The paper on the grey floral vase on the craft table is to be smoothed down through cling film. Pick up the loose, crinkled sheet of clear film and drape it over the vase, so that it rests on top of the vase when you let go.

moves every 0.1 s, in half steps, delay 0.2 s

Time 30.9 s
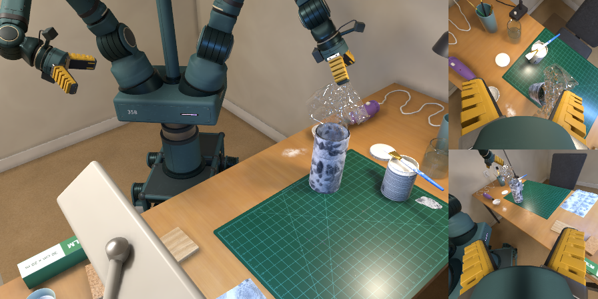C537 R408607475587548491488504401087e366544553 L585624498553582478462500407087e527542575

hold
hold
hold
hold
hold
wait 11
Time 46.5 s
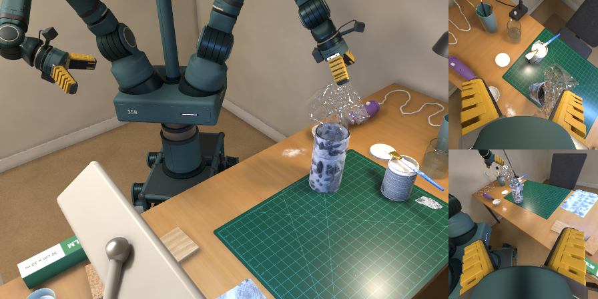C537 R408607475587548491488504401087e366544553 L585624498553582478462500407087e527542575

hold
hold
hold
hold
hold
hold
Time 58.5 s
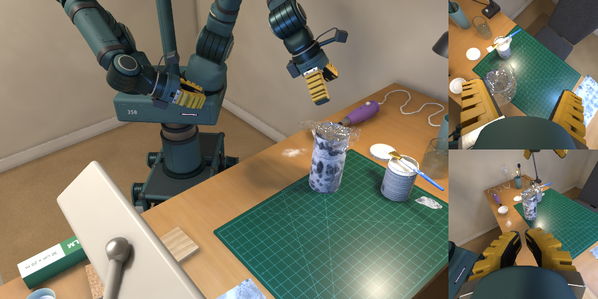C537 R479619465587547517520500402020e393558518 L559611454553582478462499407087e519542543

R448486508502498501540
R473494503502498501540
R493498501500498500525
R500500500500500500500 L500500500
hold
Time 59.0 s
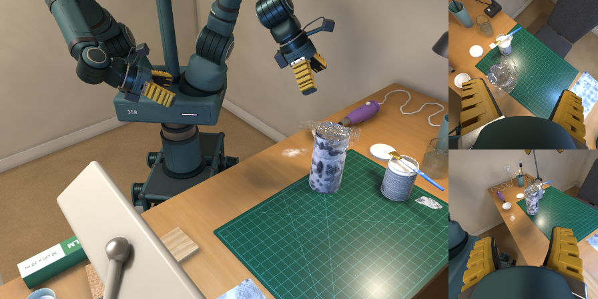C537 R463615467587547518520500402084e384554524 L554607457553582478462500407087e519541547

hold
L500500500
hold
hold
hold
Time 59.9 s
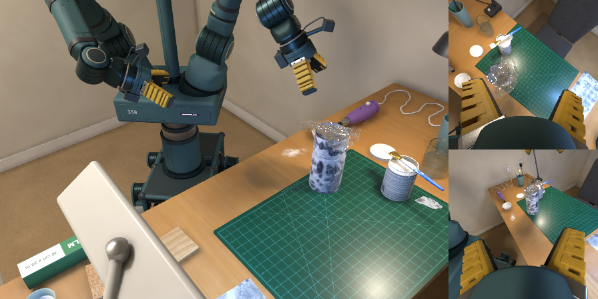C537 R463615467587547518520500402087e384554524 L553607457553582478462500407087e519541547

done
